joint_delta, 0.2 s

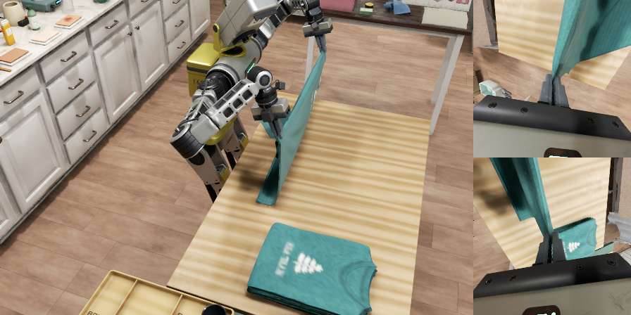R joints 102 83 -62 130 -77 106 -42, 330 -320 1122, 34 1 -94, 94 1 34, 4. L joints 137 82 -99 132 -75 101 -38, 324 306 1122, 34 0 -94, -94 -1 -34, 4. Torso joints 401. Base. Camera 656 -1497 2048, -29 71 -64, 93 37 -1

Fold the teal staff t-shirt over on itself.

R500500500500498500500496 L500500500500498500500496 B499500500
